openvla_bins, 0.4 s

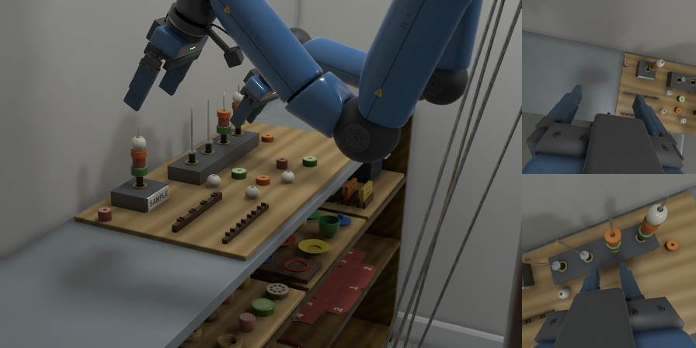R -40 -125 1780, -49 63 60, 58 -29 77, 38. L -176 -132 1280, -47 72 50, 42 -32 85, 94. Base. Camera 651, 2 -93 -36

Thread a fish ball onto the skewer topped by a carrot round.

156 170 80 128 128 128 102 128 128 128 128 128 128 255 128 128 128
